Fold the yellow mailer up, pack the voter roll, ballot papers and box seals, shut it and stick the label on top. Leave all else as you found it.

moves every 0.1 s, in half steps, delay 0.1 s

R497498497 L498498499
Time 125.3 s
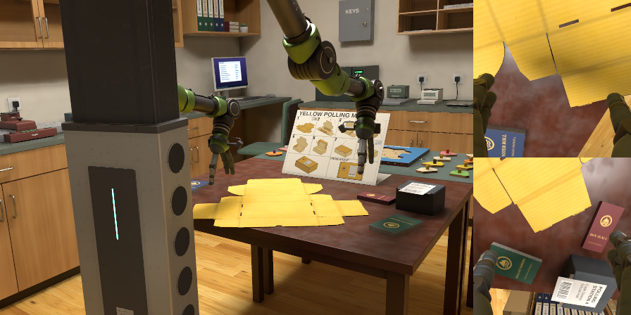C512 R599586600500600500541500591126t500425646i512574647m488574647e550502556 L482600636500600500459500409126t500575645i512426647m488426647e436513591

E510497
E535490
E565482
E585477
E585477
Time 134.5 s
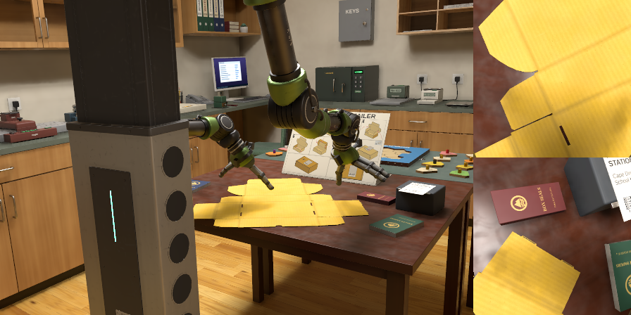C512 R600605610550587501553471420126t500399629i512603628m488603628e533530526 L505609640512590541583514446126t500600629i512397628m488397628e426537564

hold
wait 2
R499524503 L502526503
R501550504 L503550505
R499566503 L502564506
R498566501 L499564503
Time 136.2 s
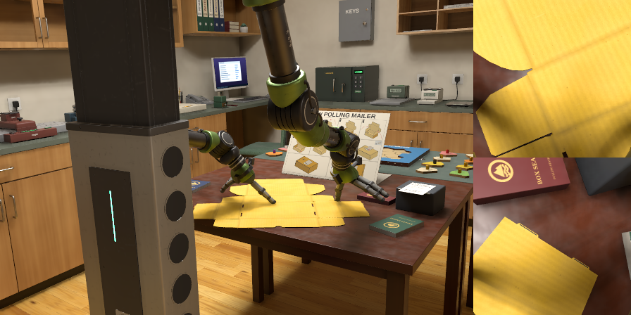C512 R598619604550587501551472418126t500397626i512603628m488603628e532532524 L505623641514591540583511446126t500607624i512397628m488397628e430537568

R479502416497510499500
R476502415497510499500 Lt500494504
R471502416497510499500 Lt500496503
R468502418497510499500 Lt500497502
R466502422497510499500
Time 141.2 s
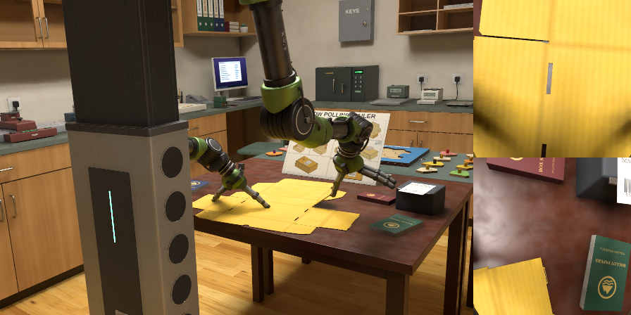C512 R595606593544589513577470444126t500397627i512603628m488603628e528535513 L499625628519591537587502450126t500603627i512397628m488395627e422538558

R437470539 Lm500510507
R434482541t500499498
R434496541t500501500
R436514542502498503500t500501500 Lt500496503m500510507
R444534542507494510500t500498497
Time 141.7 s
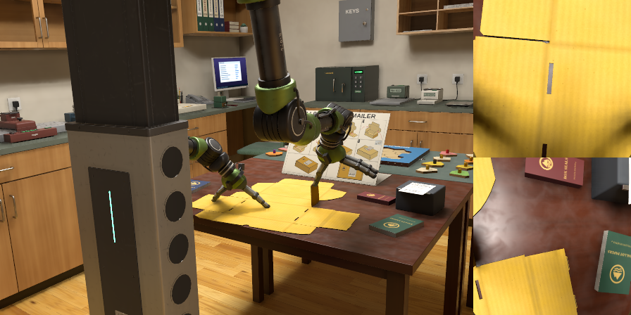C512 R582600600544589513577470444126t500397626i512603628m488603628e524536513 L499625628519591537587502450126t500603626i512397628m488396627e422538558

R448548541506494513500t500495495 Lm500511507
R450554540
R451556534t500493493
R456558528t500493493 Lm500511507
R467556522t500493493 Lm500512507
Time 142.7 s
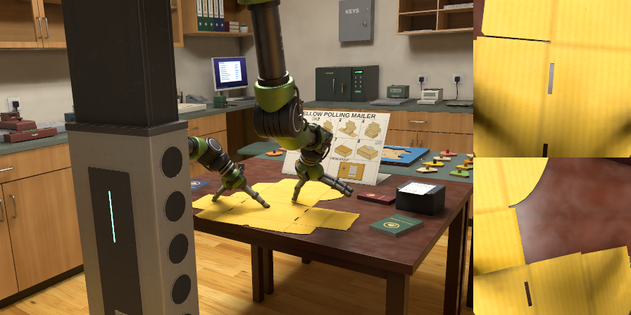C512 R567617610538591517580476445126t500399628i512603628m488603628e524535519 L499625628518591537587503451126t500604626i512397628m488397628e421538558

Rt500493493 Lm500512507
hold
Rt500501500 Lt500494505
R503492501t500502501
R508472497t500502502 Lt500493505
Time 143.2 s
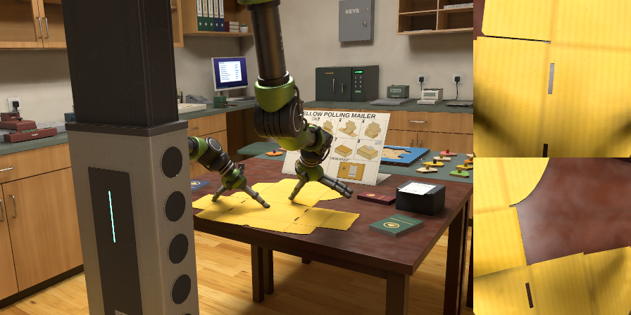C512 R566618611538591517580477445126t500391621i512603628m488603628e524535519 L499625628518591537587503451126t500604626i512397628m488397628e421538558

R519450492t500500499
R532426486
R548412478 Lt500493505
R563410468t500497498 L496534498t500493505
R559426445491500504500t500496497
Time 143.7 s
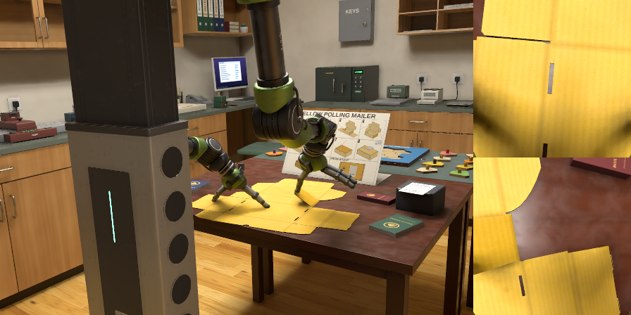C512 R570607609538591517580477445126t500400629i512603628m488603628e523535515 L499625628518591537587503450126t500603626i512397628m488398628e421538558

R544454409477500508500t500498498
R526480378462500515500t500501500
R512500358453500519500
R508512351449500521500t500499499
R508524351449502521500
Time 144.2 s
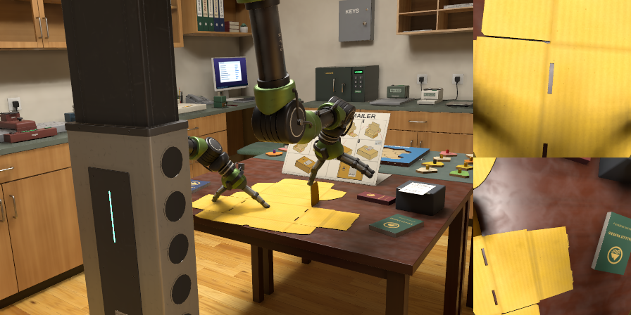C512 R578598590532595503582474449126t500400629i512603628m488603628e523536511 L499625628518591537587503450126t500603626i512397628m488398628e421538558

R508534351448502522500 Lm500512508
R508544354447502521500
R505562365453500519500 Lt500493506
R501582387464500514500
R497582418478500510500
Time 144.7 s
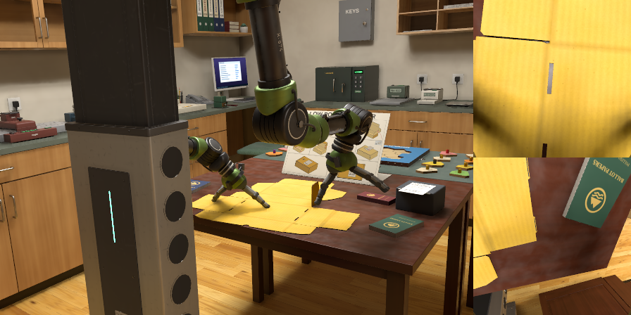C512 R579604560519594471586470458126t500398628i512603628m488603628e524536508 L499625628519591537587502450126t500603626i512397628m488397628e422538558

R497558454 Lt500492506
R500530481494500502500 Lt500491507
hold
Lm500513509
Lm500514509
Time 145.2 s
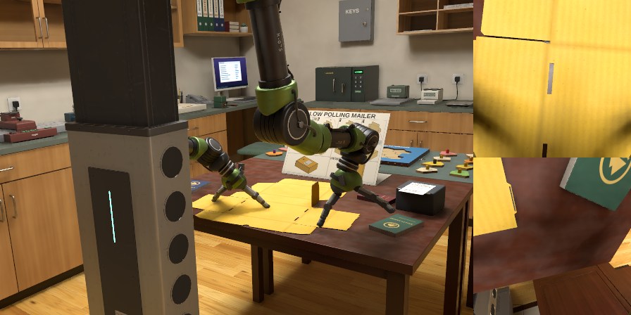C512 R579614549515591462587470461126t500398628i512603628m488603628e525536507 L499625628519591537587502450126t500603626i512397628m488397628e422538558

R499502503
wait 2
R502504506 Lt500491506
R501504509
Lt500491506m500515509
hold
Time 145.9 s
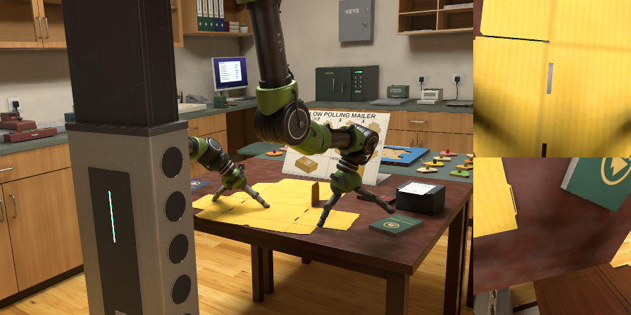C512 R579615549515591462587469461126t500398628i512603628m488603628e525536508 L499625628519591537587502450126t500602627i512397628m488397628e422538558

Lm500515510
Lt500493505
R501502502 Lm500516510
hold
R501510504
R498524508 Lt500493505
R493530512 Lm500517510
R487526513
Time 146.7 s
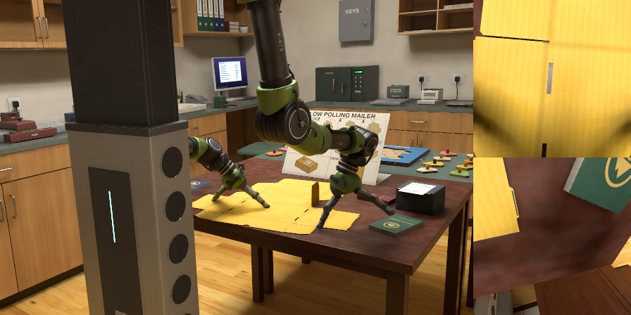C512 R579616550515591462587469461126t500398628i512603628m488603628e525536508 L499625628519591537587502450126t500602627i512397628m488397628e422538558

R485514514 Lt500494505m500517511
R486506512
R489494509t500498498
R490480507t500496497
R488462508t500494495 Lt500492506m500517510
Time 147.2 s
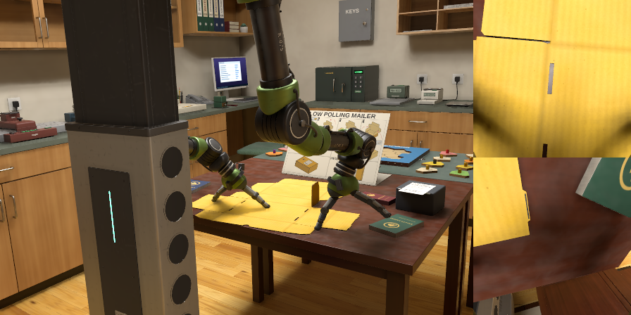C512 R576618552514592463587471461126t500401630i512603628m488603628e525536509 L499625628518591537587503450126t500604626i512397628m488397628e422538558

R483448511t500493494
R475440516t500491492
R465440520t500490491 Lt500492506m500517510
R455444527t500488489
R444450532t500486487
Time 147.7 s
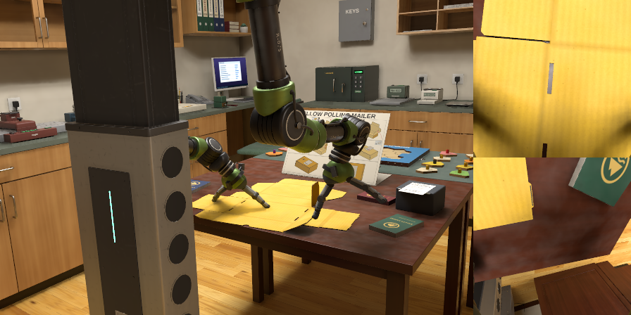C512 R573607553516591462587469461126t500403632i512603628m488603628e522537507 L499625628518591537587503450126t500603626i512397628m488397628e422538558

R440460537t500490490
R439470538 Lt500492506m500517511
R435484540t500498498
R434496541t500501500
R434514538502502506500t500502502 Lm500518511
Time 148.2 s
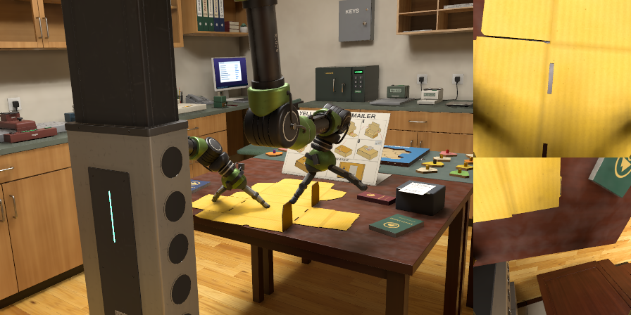C512 R562601559516591462587469461126t500390620i512603628m488603628e519537505 L499625628518591537587503450126t500603626i512397628m488397628e421538558

R438534533505504511500t500502502
R440548529506504513500t500499498
R443554530t500500499
R448556529t500500499
R455558527502500503500
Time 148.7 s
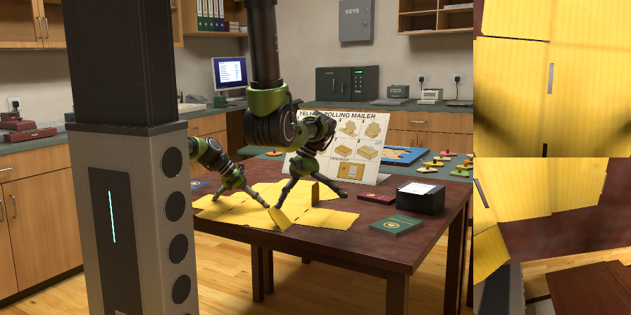C512 R549608566510593464588475459126t500399629i512603628m488603628e518537505 L499625628518591537587503450126t500603626i512397628m488397628e422538558

R468558521t500495495
R481552515t500493494
R489540509t500493493 Lt500492507
Rt500493493
Rt500494494 Lt500491507
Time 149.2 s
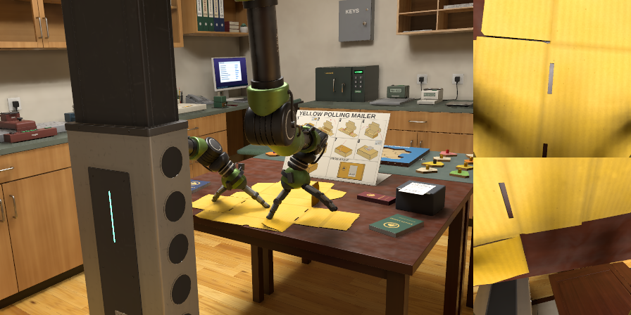C512 R543617569508593465588476459126t500399628i512603628m488603628e518537507 L499625628518591537587503451126t500604626i512397628m488397628e422538558

Lm500518511
Rt500492492
Rt500492492 Lt500490508
R499508503 Lt500490508
R501498502t500491491
R504478499 Lt500489508
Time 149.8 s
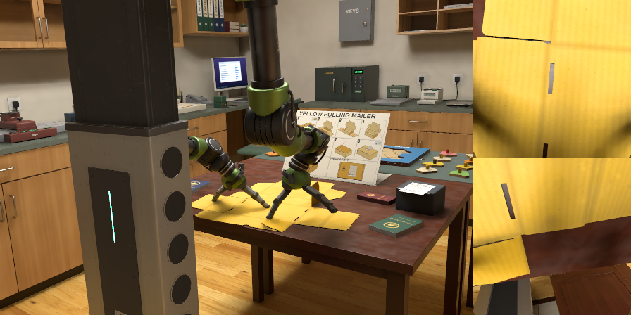C512 R543617569507594466589479459126t500399628i512603628m488603628e519537507 L499625628518591537587503451126t500604626i512397628m488398629e422538558

R516452495t500491491
R530426488 Lm500517511
R548412478t500494493
R560410468t500503502
R542424477509500499500t500506506
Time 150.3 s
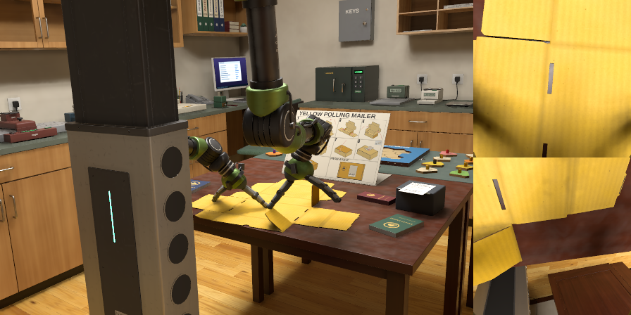C512 R547608567509593465588477459126t500390620i512603628m488603628e517537505 L499625628518591537587502450126t500603627i512397628m488397628e421538558

R493450500529500498500t500506505
R444480520550500496500
R409504529562500496500 Lm500519512
R408530527567500497500t500498498
R425558518570500497500
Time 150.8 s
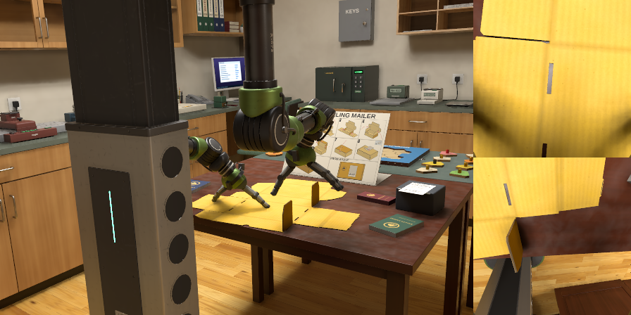C512 R544599567510598486588484455126t500400629i512603628m488603628e511537493 L499625628519591537587502450126t500603627i512397628m488397628e421538558

R452566510560502497500
R476550504539502498500
hold
Lt500491507m500520512
hold
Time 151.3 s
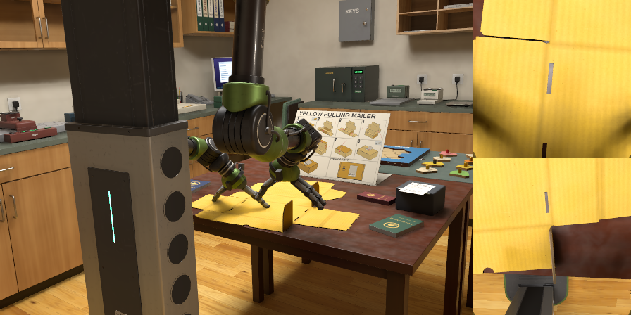C512 R534607570512597520587499451126t500400629i512603628m488603628e502535477 L499625628519591537587502450126t500603627i512397628m488397628e422538558

hold
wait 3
R503502505
hold
hold
Rt500526515i500489509m500489509 Lm500519512
